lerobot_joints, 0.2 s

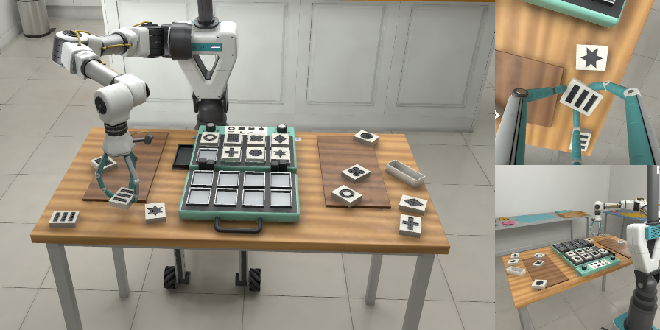R joints 118 31 -105 82 105 -85 64, 729 -170 63, 1 0 -100, 97 -26 0, 55, tips 0 -31 198, 32 16 199, -32 16 199. Torso joints 199. Base. Camera 2008 233 976, -85 -4 -53, -5 100 0
{"j1.pos": 118.3, "j2.pos": 30.6, "j3.pos": -105.5, "j4.pos": 82.0, "j5.pos": 104.7, "j6.pos": -85.1, "j7.pos": 63.9, "grip.pos": 31, "thumb_x.pos": 0.0, "thumb_y.pos": -30.6, "thumb_z.pos": 197.6, "index_x.pos": 31.6, "index_y.pos": 15.7, "index_z.pos": 198.9, "middle_x.pos": -31.9, "middle_y.pos": 15.6, "middle_z.pos": 199.2, "t1.pos": 199.5, "forward.pos": 0.0, "left.pos": 0.0, "turn_left.pos": 0.0}

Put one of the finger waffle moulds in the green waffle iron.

{"j1.pos": 122.6, "j2.pos": 31.6, "j3.pos": -104.7, "j4.pos": 90.2, "j5.pos": 107.5, "j6.pos": -86.4, "j7.pos": 68.2, "grip.pos": 22, "thumb_x.pos": 0.0, "thumb_y.pos": -22.8, "thumb_z.pos": 195.9, "index_x.pos": 11.6, "index_y.pos": 7.6, "index_z.pos": 193.9, "middle_x.pos": -11.0, "middle_y.pos": 7.4, "middle_z.pos": 194.2, "t1.pos": 199.9, "forward.pos": 0.1, "left.pos": -0.1, "turn_left.pos": 0.0}
